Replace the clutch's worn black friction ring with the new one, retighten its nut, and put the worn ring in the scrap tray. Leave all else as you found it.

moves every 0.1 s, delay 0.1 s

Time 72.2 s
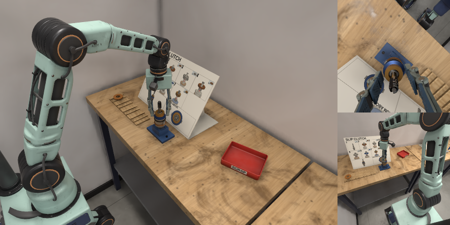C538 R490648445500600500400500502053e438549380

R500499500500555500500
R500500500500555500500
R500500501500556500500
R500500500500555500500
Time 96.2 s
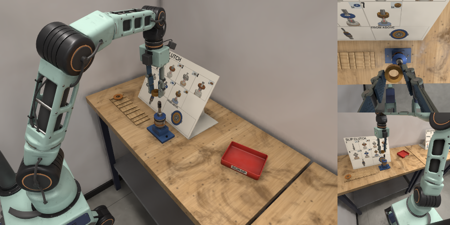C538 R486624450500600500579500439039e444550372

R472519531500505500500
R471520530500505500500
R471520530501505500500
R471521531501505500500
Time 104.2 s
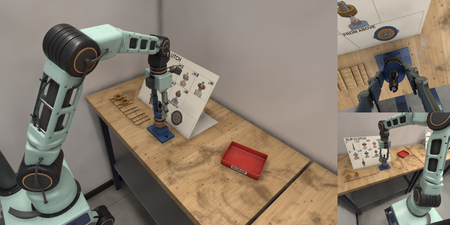C538 R490646445500600500562500421050e447551372

hold
hold
R500495500
R500489500
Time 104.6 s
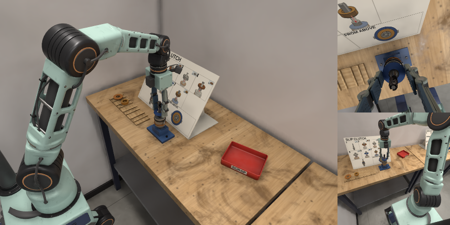C538 R490646445500600500562500421050e447551372

R500483500
R500477500
R500471500
R499468501
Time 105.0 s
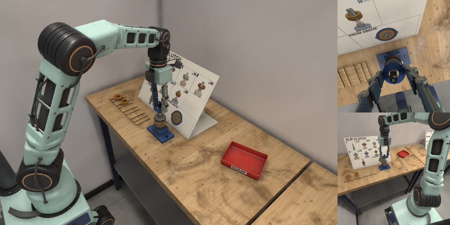C538 R490638445500600500562500421050e445550372

R494468506
R487473513
R480491521
R476511526
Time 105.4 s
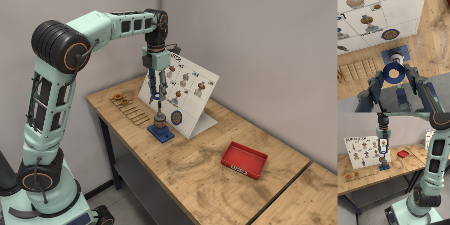C538 R487625448500600500562500421050e442549372

R474521529
R474523529
R474522529
R474522530
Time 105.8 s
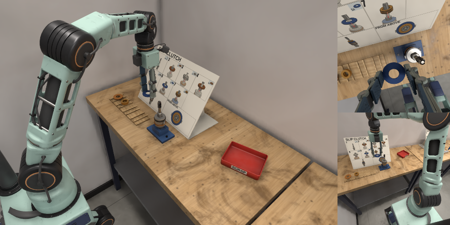C538 R477632459500600500562500421050e444551379

R474522530
R473523529
R473523528
R473524529
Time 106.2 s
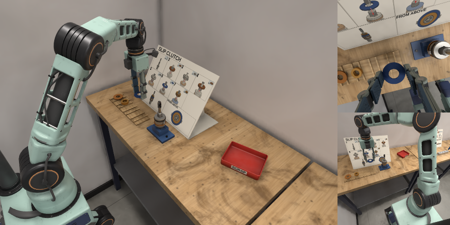C538 R465642472500600500562500421050e446555388

R476526526
R480529520
R488530511
R495531505
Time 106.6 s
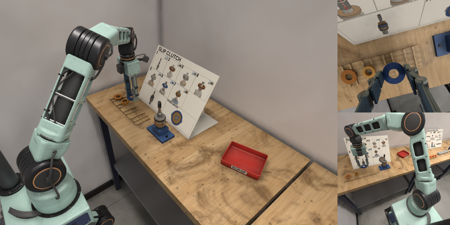C538 R456652482500600499562500421050e447561399

R499528501
R500524499e508508504
R499520499
R499516499
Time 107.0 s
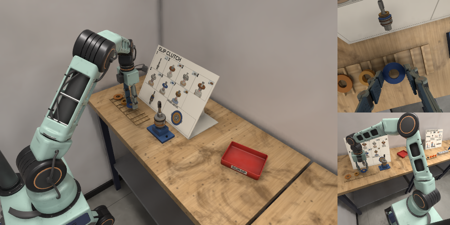C538 R453666484500600500562500421050e450565402

R500511500
R500508500
R500504500
R500501500
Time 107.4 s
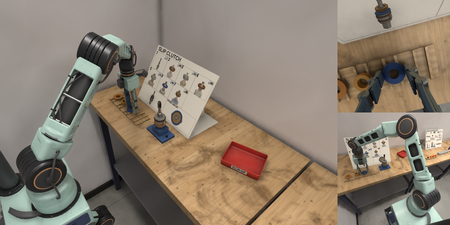C538 R453671484500600500562500421050e451566403

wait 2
R500502500
R500502500500500500514
R500502501500500500510
hold
R500500500
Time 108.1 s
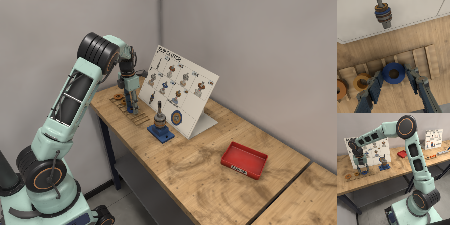C538 R453672484500600500562500421057e451567404

hold
R500500500
hold
hold
R500495500
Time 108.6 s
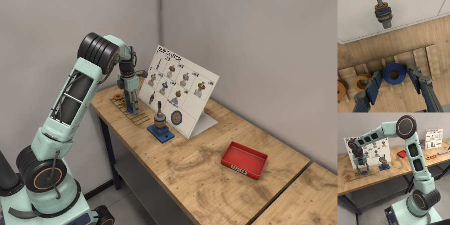C538 R453672484500600500562500421060e451567404

R499488500
R500482500
R501477500
R502471499
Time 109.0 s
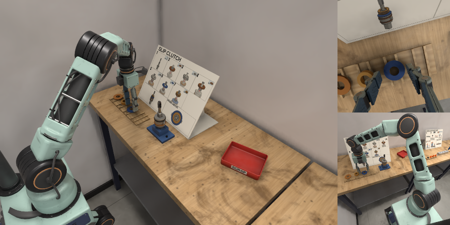C538 R453666484500600500562500421060e450565402

R503465498
R508464491
R516465483
R524468476
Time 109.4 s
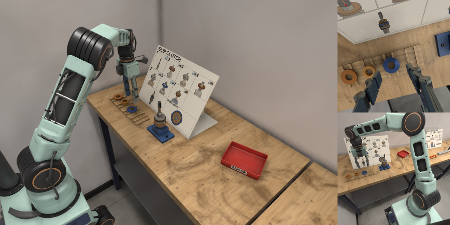C538 R456652481500600501562500421060e448561397

R529471471
R530474469
R529475469
R528476470
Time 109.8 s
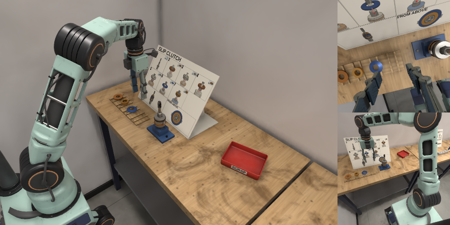C538 R468639469500600501562501421060e446555386

R527476470
R529476469
R529478469
R530484469
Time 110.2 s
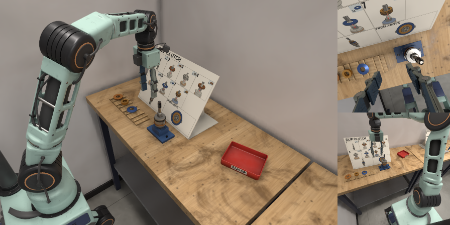C538 R480628456500600501562501421060e444551377

R528492471
R517513481
R506532492
R500538498
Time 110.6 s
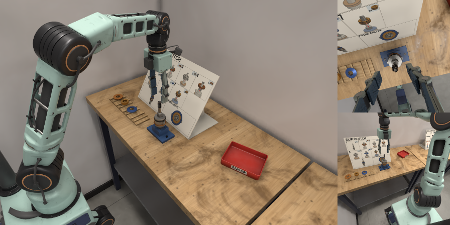C538 R490627446500600501562501421060e443550371

R499534499
R500530499
R501526500
R500521500
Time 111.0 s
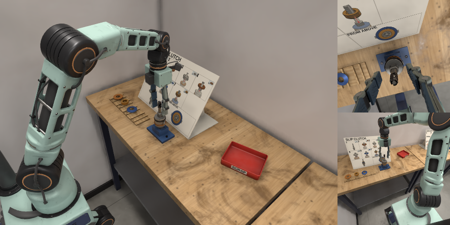C538 R490644445500600500562500421060e446551372

R500517501
R500512501
R500507500
R500504499
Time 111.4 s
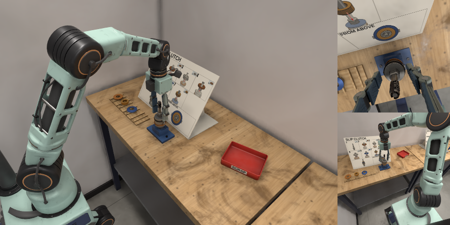C538 R490651445500600500562500421060e449552373

hold
hold
hold
R500499500500500500475
hold
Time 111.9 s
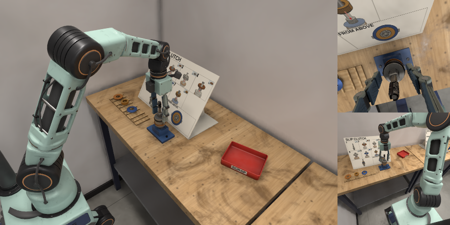C538 R490651445500600500562500421060e449552373

R501500499
hold
hold
hold
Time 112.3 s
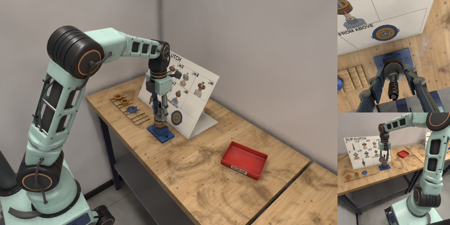C538 R490651445500600500562500421045e449552373

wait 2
R500499500
R500497500
R500493500
R500491500
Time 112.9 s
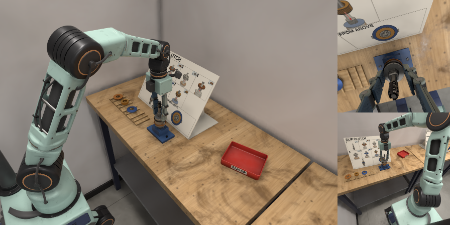C538 R490651445500600500562500421045e449552373

R500490499
R500490499
R499489500
R499490500
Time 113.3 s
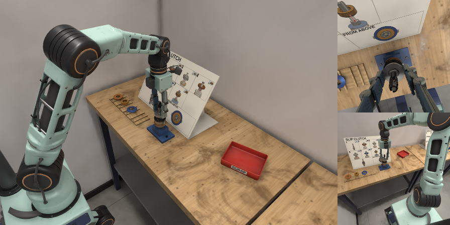C538 R490646445500600500562500421045e447551372

R499493500
hold
hold
hold
R500495500
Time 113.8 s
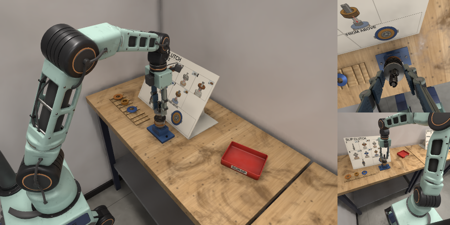C538 R490644445500600500562500421045e446551372

R500489500
R500483500
R500478501
R501471501
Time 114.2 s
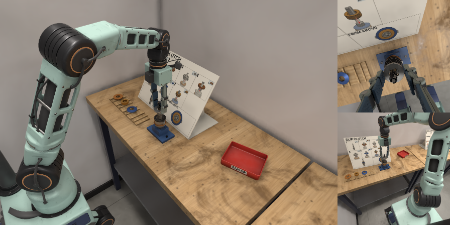C538 R490640445500600500562500421045e445550371

R501468501
R495469505
R488474511
R481489518
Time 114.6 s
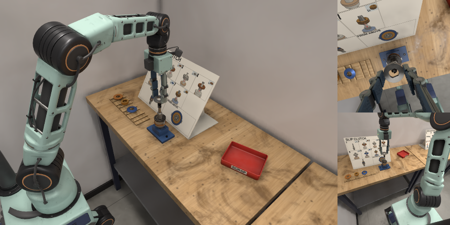C538 R489627446500600501562501421045e443549371

R477506523
R476515524
R475517524
R475518523
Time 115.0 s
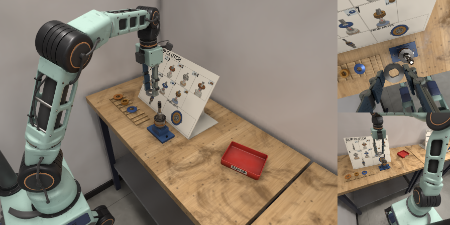C538 R480627455500600500562500421045e443550376

R475518524
R475519524
R477521523
R482526517
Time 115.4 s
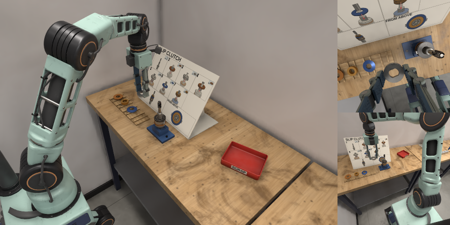C538 R471634464500600500562500421045e444552382

R489532511
R494536506
R498536503
R500534499
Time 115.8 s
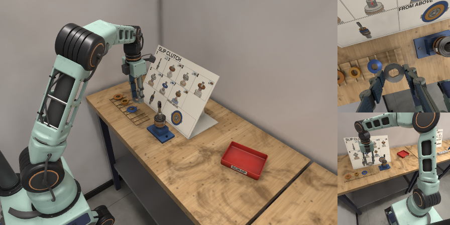C538 R464646470500600500562500421045e447556388

R500532498
R499527498
R499523499
R499519500
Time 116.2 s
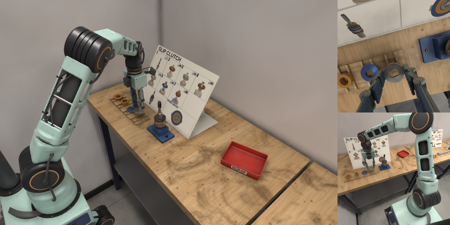C538 R463662470500600500562500421045e450558390

R500515501
R500511501
R500508500
hold
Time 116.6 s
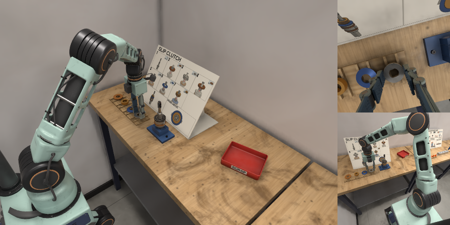C538 R463669471500600500562500421045e452561392

hold
R501502500
R502503499500500500514
R502503499500500500508
hold
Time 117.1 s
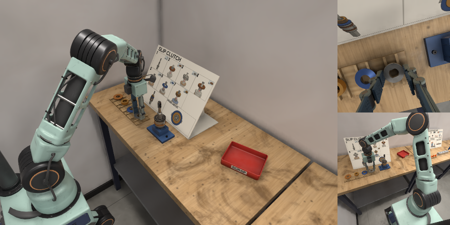C538 R463670470500600500562500421046e452561393

hold
hold
hold
R500494500
R499488500
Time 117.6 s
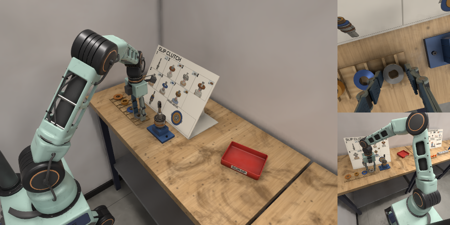C538 R464671470500600500562500421053e453561393

R500481500
R500476500
R499470500
R499464501500500500505
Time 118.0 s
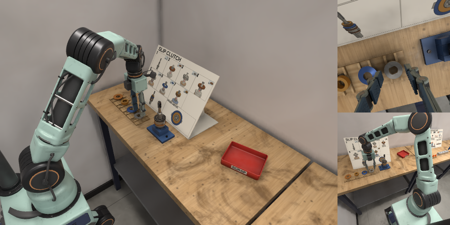C538 R464663470500600500562500421053e450559390

R501458500
R503455497499500500507
R509455490
R517459482
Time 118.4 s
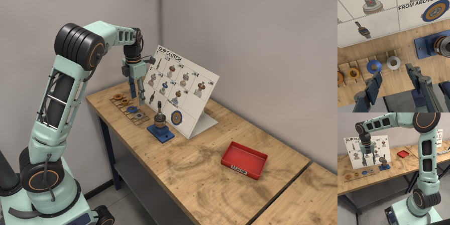C538 R464646470500600501562500421063e446555386

R525468475
R531474471
R533477470
R532479470
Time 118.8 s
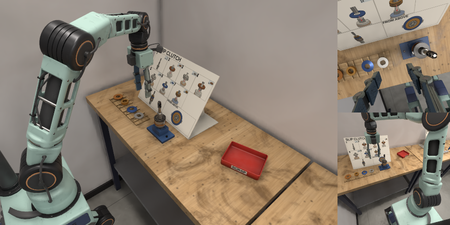C538 R474630460500600500562500421062e443551378

R532488469
R531499470
R519519481
R507536493
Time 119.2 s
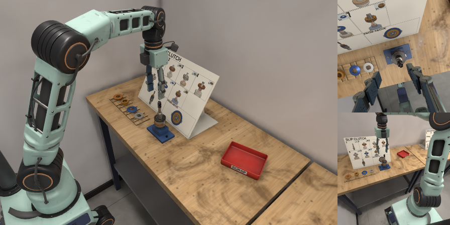C538 R488625447500600500562500421062e442549372

R500542500
R499537501
R499531500
R500526500
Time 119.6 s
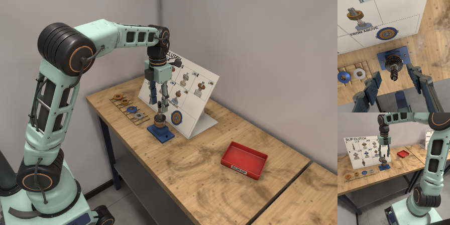C538 R490641445500600500562500421062e445551372

R501521499
R501518499
R500513500
R500509500
